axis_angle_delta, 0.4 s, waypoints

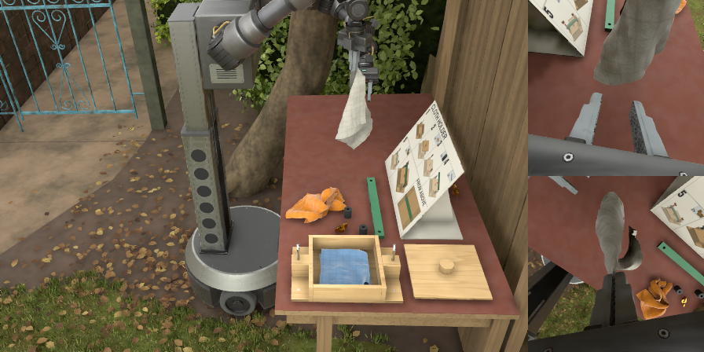R 479 -105 1177, 0 0 -100, 79 -61 0, 2. L 533 44 971, -5 -74 -67, -99 11 -5, 34. Base. Camera 359 -1811 1968, -10 80 -59, 99 9 -5

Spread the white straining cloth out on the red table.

right position: 0.0 -0.2 0.0; rotation: 0.00 0.00 1.00 4.6; gripper: 0.0
left position: 0.9 -0.2 0.4; rotation: -0.17 0.10 -0.98 3.3
base: 0.0 0.0 0.0
